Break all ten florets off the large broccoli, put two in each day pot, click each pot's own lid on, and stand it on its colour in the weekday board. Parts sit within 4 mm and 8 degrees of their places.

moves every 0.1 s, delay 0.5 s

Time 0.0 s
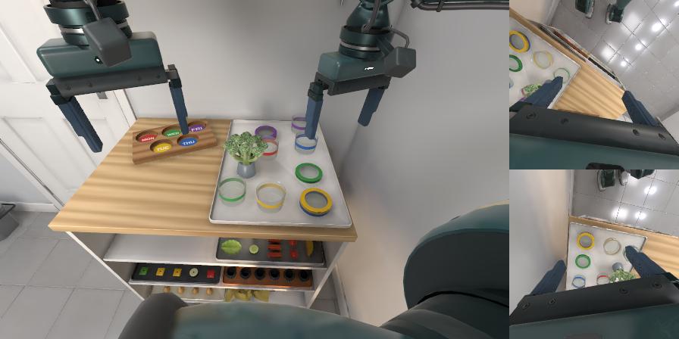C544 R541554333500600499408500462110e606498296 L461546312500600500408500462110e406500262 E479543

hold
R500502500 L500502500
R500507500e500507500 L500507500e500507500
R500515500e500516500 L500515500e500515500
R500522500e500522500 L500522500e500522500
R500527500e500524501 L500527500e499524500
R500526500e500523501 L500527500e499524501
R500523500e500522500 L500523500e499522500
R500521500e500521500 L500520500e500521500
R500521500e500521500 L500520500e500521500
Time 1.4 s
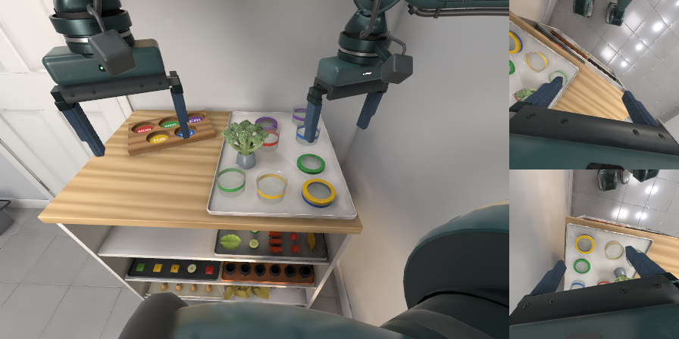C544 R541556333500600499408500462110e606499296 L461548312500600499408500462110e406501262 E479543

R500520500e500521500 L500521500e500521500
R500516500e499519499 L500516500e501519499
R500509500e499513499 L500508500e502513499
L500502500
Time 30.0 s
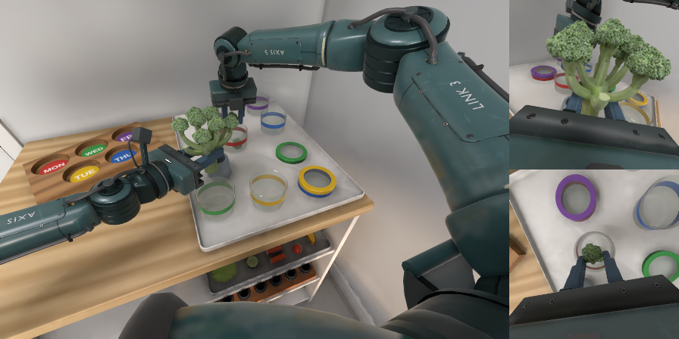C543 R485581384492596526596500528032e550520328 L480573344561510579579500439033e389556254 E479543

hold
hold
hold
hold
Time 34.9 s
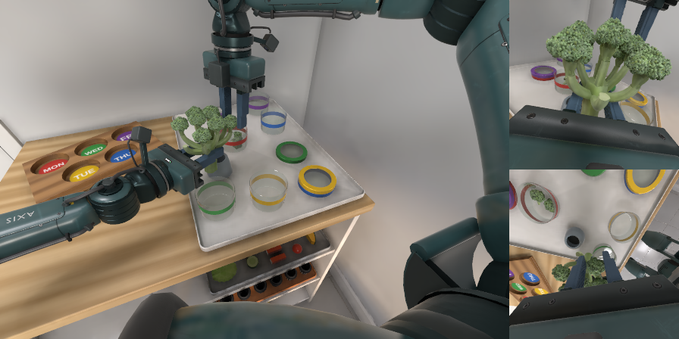C544 R492559345498600494580498439031e563502321 L480573344561510579579500439033e389556254 E479543

R508465491502489499500
R514488485504482499500
R520517481506476498500
R521536478507473498500
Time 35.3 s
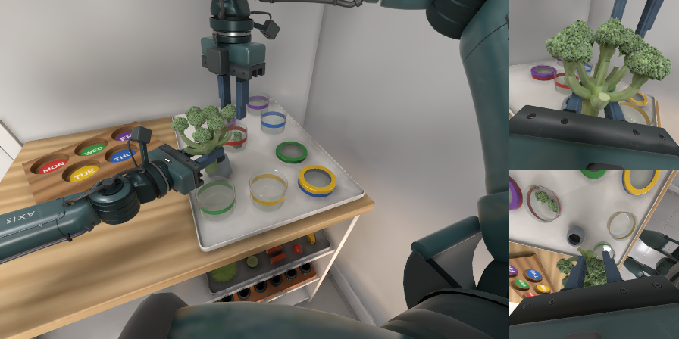C544 R492552346498600494580498440031e562501320 L480573344561510579579500439033e389556254 E479543

R521543478506473499500
R520546478506473500500e530515499
R520547478506474500500
R519546479507475500500
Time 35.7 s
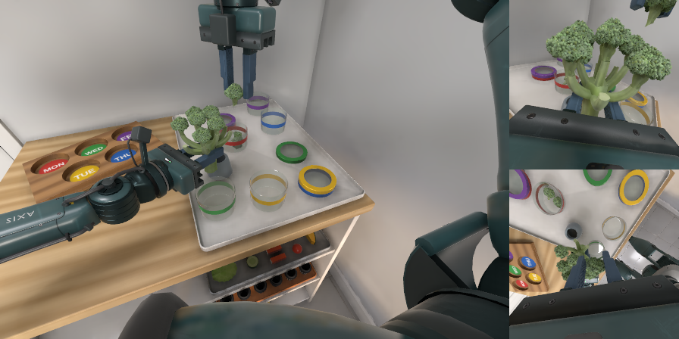C543 R496543341500600498590499456031e565496317 L480573344561510579579500439033e389556254 E479543

R517543480506476500500
R514534484504481501500
R509523489503487501500
R505512495
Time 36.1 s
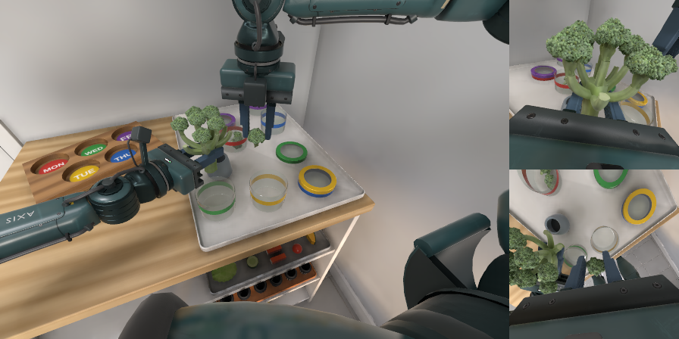C544 R505561332500600508600500494031e578502317 L480573344561510579579500439033e389556254 E479543

R502504498500498500500
hold
hold
hold
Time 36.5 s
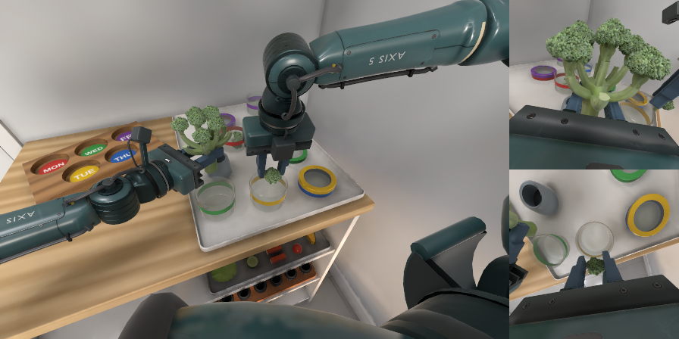C544 R511577325496599514597500524031e587509317 L480573344561510579579500439033e389556254 E479543

R498505509
R496512517501500499500
R496519518
R497522514e492506506
R499525507e494507505
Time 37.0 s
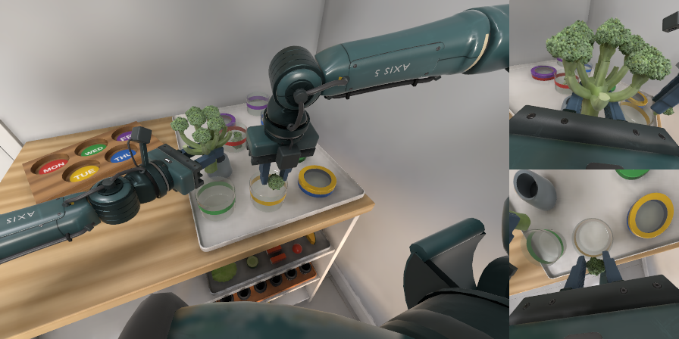C544 R512579324495599515596500528031e589511317 L480573344561510579579500439033e389556254 E479543

R500526502
R500524500
R500519500
R500511500
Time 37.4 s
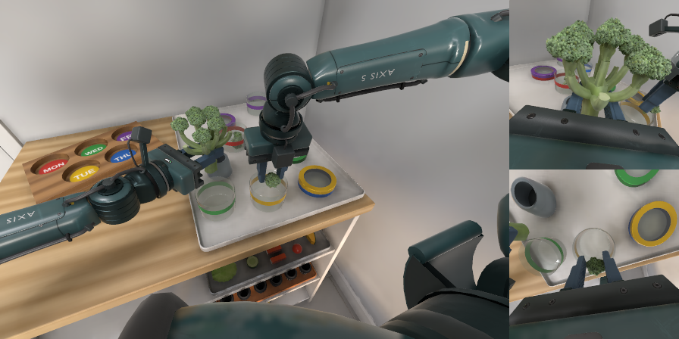C544 R511582329496599515596500528031e587513319 L480573344561510579579500439033e389556254 E479543

hold
hold
hold
hold
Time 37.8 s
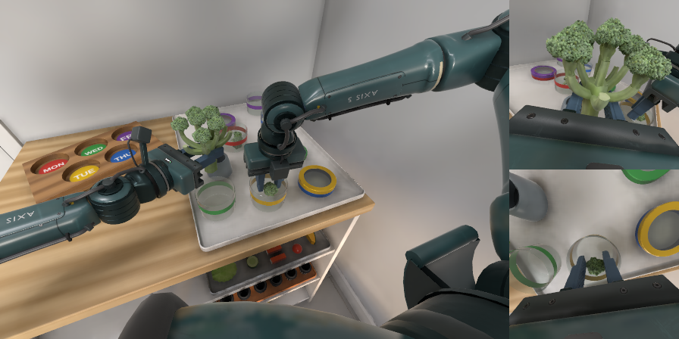C544 R511593331496599515596499528031e585517321 L480573344561510579579500439033e389556254 E479543

R500500500500501500510
hold
R500500500500500500500
hold
R500497500
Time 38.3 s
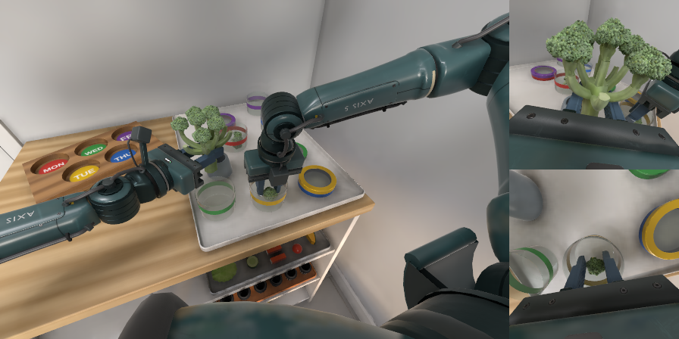C544 R511596331496599515596500528031e584518321 L480573344561510579579500439033e389556254 E479543

R500485500
R499470500
R496456499499503500500e501480493
R492447499498506500500e496475493
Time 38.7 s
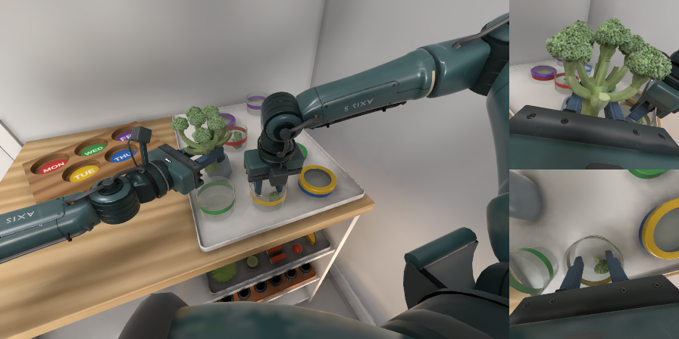C544 R511596331496599515596500527041e584518321 L480573344561510579579500439033e389556254 E479543

R488443499498510499500e489473494
R484443497497512499500e483473495
R481444497496515499500
R478446497495517500500
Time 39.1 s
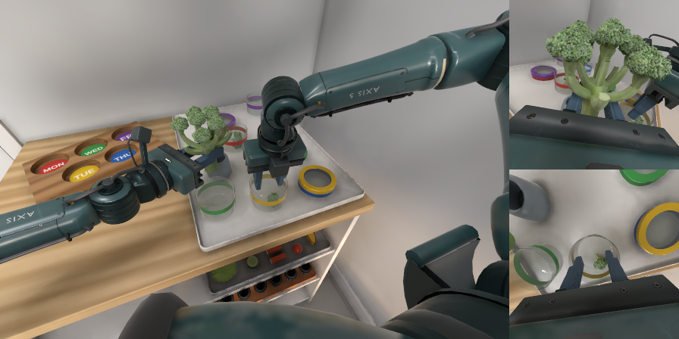C544 R510588331496599515596500527041e585516320 L480573344561510579579500439033e389556254 E479543

R474450496495520500500
R471455496494522500500
R468471495494525500500
R465487495493527501500
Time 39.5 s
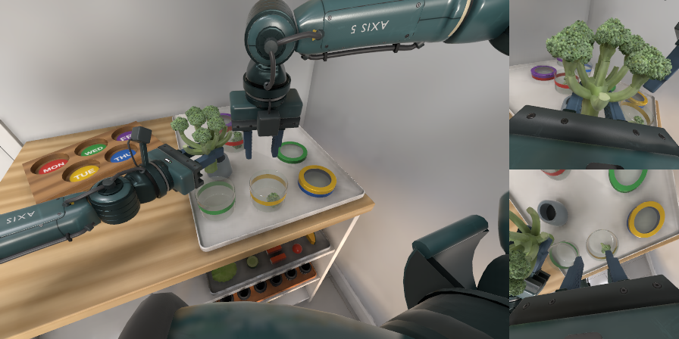C544 R505565330499599513599499512041e581505318 L480573344561510579579500439033e389556254 E479543

R465500496493527502500
R467504496494526502500e470496499
R474506497495521502500
R481505498497514502500
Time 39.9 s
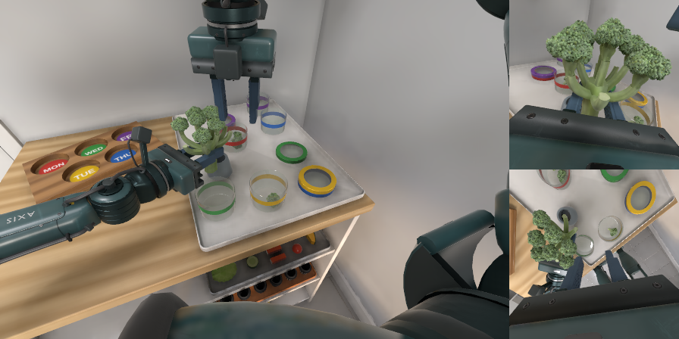C544 R496547329502600506599499487041e569495316 L480573344561510579579500439033e389556254 E479543

R490504499499507501500
hold
R500501500500500500500
R501500500
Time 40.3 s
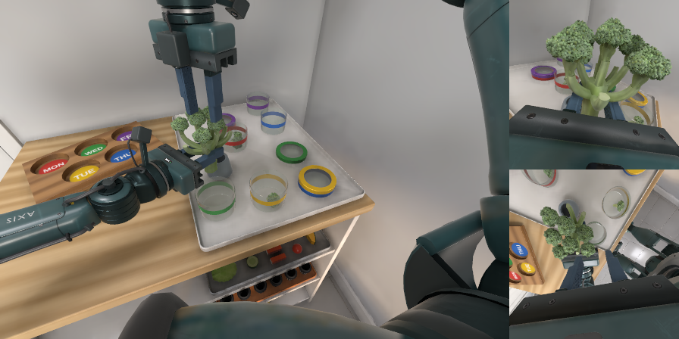C544 R480544326500600496585498447041e555492315 L480573344561510579579500439033e389556254 E479543

hold
hold
R500500500
hold
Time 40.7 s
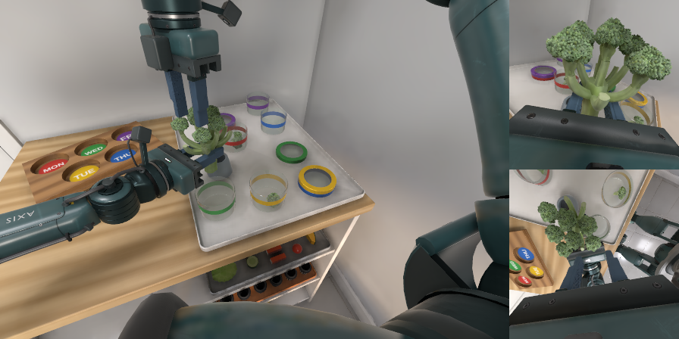C544 R476545326499600494580498439041e551492315 L480573344561510579579500439033e389556254 E479543

R500502500
R500509499499500501500
R501516499
R501520499
R500519499
R499517499
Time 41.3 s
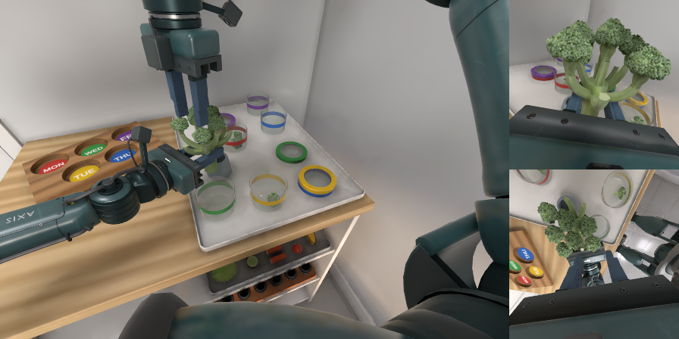C544 R477545326499600494580498440041e551493315 L480573344561510579579500439033e389556254 E479543

R500515499
R500509499
hold
hold
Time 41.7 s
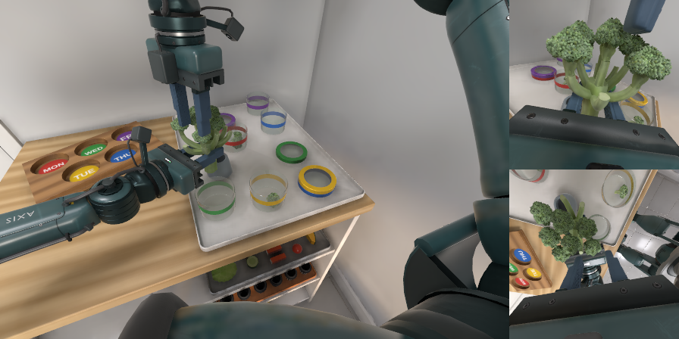C544 R477551326498600493580498440041e552495317 L480573344561510579579500439033e389556254 E479543

R500500500500500500480
hold
hold
hold
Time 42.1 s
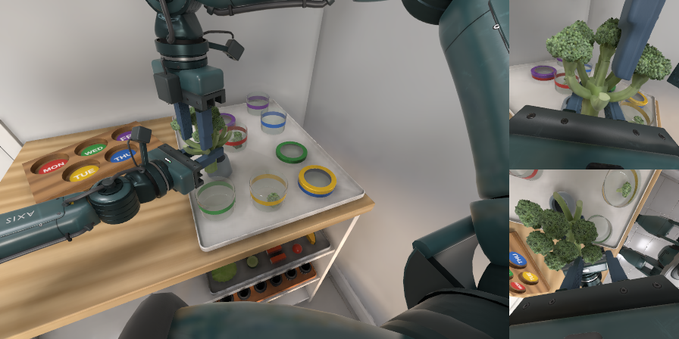C544 R477557325498600493580498440041e552497318 L480573344561510579579500439033e389556254 E479543

hold
hold
hold
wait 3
R500494500
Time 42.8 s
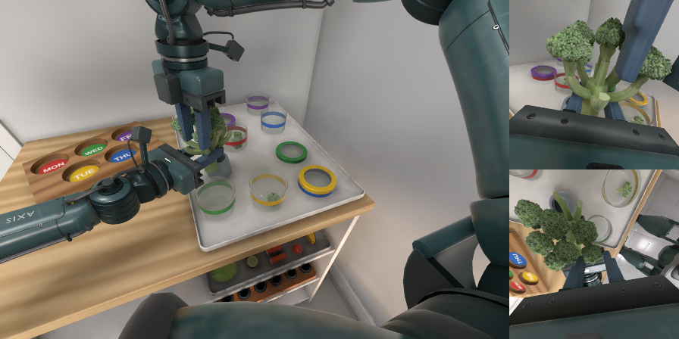C544 R477557325498600493580498440034e552497318 L480573344561510579579500439033e389556254 E479543

R500487501
R500476501
R502468500500499500500
R508462499501495500500
R515461499503489499500
R525474498504482498500
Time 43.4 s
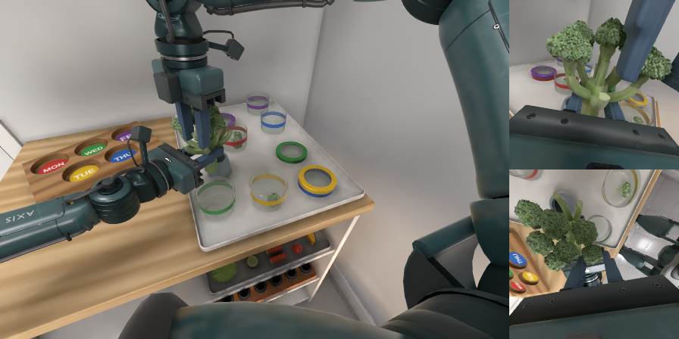C544 R477556326498600493580497440032e552497318 L480572344561510579579500439033e389556254 E479543

R532494497505477498500
R535517497506476498500
R533531497506476499500e535511502
R530541497506478499500
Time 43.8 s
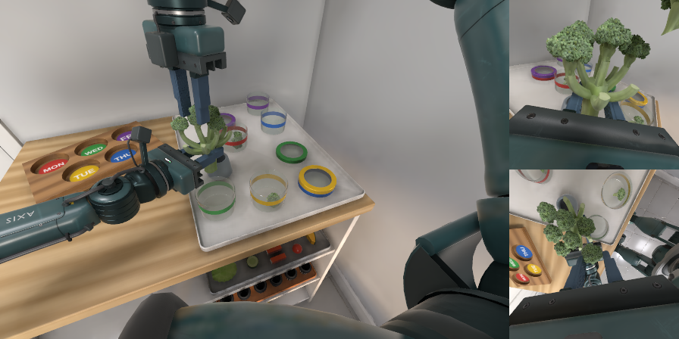C544 R479542326498600494582498443032e553493316 L480573344561510579579500439033e389556254 E479543

R528545497506479500500
R527548497505480500500
R526548497505480500500
R525546497505481500500
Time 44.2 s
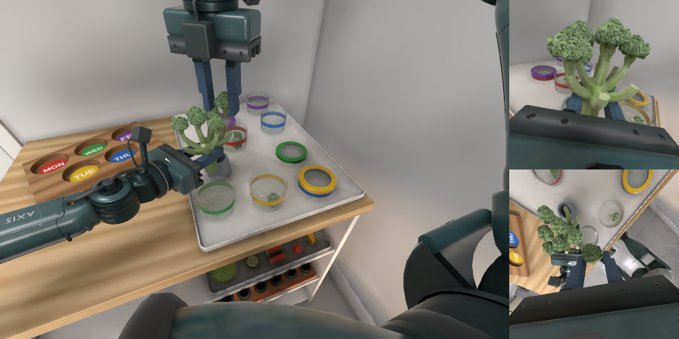C544 R491542325501600502596499472032e564492315 L480573344561510579579500439033e389556254 E479543

R524542497505483501500
R519533498503487501500e521516497
R513522499502491500500
R506511499501495500500
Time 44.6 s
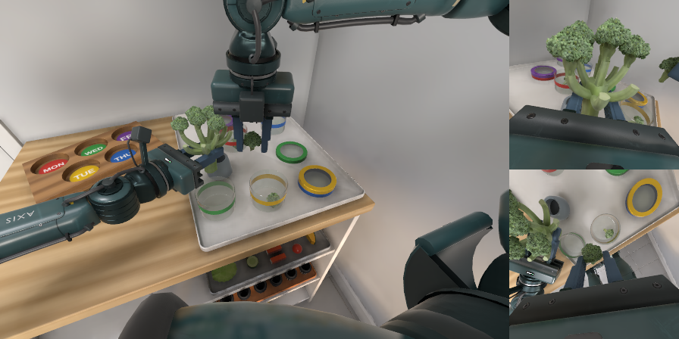C544 R503561324500600509600500502032e577500316 L480573344561510579579500439033e389556254 E479543

R502504499501498500500
hold
hold
hold
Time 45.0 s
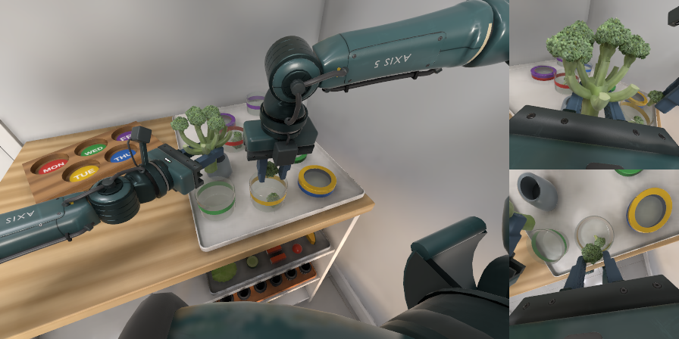C544 R512577323496599514597501525032e588510317 L480573344561510579579500439033e388556254 E479543

R498503510
R495507520
R495514522
R496519518
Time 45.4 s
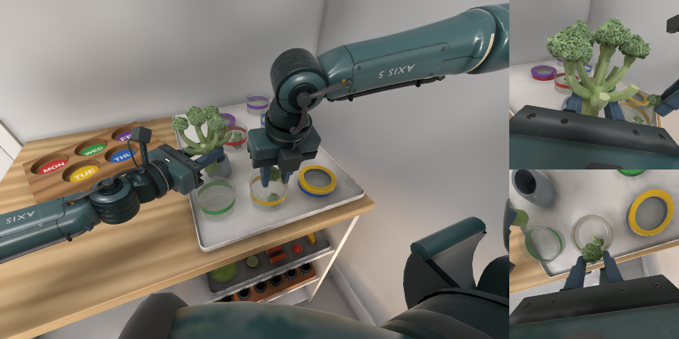C544 R513579323495599515596500528032e590511316 L480573344561510579579500439033e389556254 E479543

R498524510
R499526504
R500524500500501500500
R500520500
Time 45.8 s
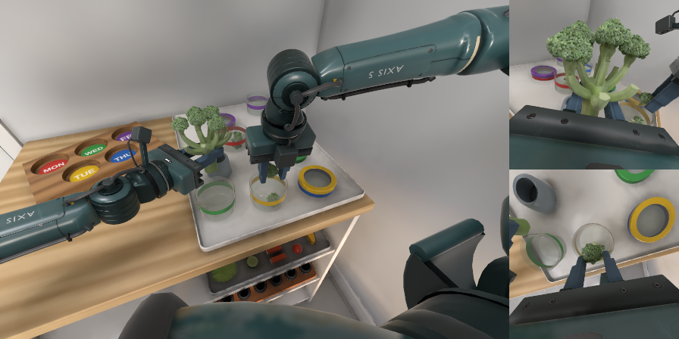C543 R512580327495599515596500528032e588512317 L480573344561510579579500439033e389556254 E479543

R500511500500500500500
R500504500
hold
hold
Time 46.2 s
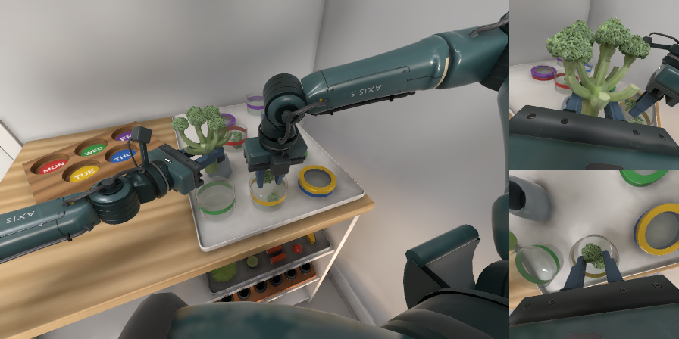C544 R511589331495599515596500528032e586516320 L480573344561510579579500439033e389556254 E479543

R500500500500500500510 L508500507500504500500
R500498500 L518500515500509500500
R500487500e501491497 L528500524500514500500
R500473501500499500500 L533500529500517500500
R498459504500495500500 L535500531500519500500
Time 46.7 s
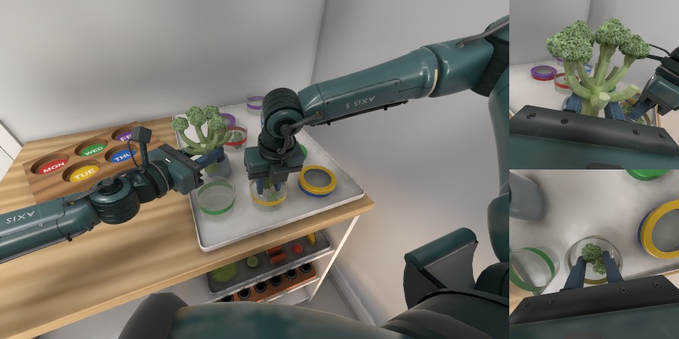C544 R511595332496599515596500527032e585518321 L480573344561510579579500439033e389556254 E479543

R495451509500489500500 L536500532500519500500
R492448515499483500500 L534500530500518500500
R490449519499478499500 L531500527500516500500e553497528
R490450520499475499500 L523500521500512500500
